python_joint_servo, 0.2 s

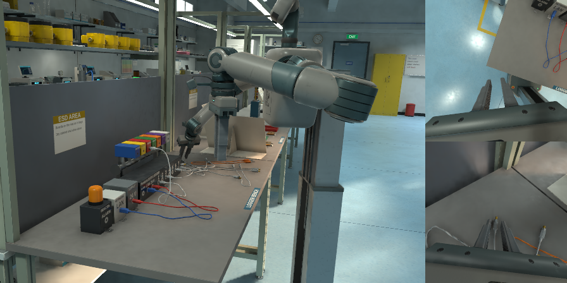R joints 56 74 -100 93 33 -57 117, 489 -700 837, 24 -51 -82, -90 -43 0, 27. L joints 128 99 -116 134 -86 102 -132, 334 495 1149, 0 0 -100, 20 -98 0, 27. Torso joints 852. Base. Camera 392 1532 1405, -3 -98 -21, -100 3 4
right.servo_j([0.982, 1.298, -1.750, 1.628, 0.571, -0.993, 2.039])
right.gripper.move(0.027)
left.servo_j([2.237, 1.727, -2.021, 2.342, -1.495, 1.788, -2.298])
left.gripper.move(0.027)
torso.move(0.852)
base.move(0.000, 0.000, 0.000)

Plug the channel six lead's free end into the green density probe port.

right.servo_j([0.951, 1.271, -1.752, 1.583, 0.551, -0.959, 2.056])
